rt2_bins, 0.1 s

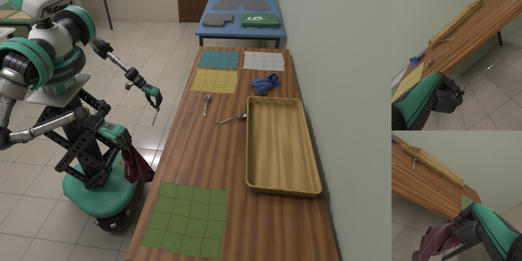R 401 -265 884, 25 2 -97, 96 -15 25, 0, tips 17 46 121, 21 57 126, 3 50 123, -12 49 122, -27 87 110. L 394 171 775, 8 -4 -100, -99 10 -8, 0, tips 17 -43 123, 22 -55 125, 4 -54 126, -13 -57 122, -28 -51 109. Base. Camera 849 -1030 1680, -14 74 -66, 99 15 -3

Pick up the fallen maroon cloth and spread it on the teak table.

0 130 128 142 128 121 137 255 128 128 128 128 128 128 128 128 128 128 128 128 128 128 128 129 131 137 125 125 129 255 128 128 128 128 128 128 128 128 128 128 128 128 128 128 128 128 128 128
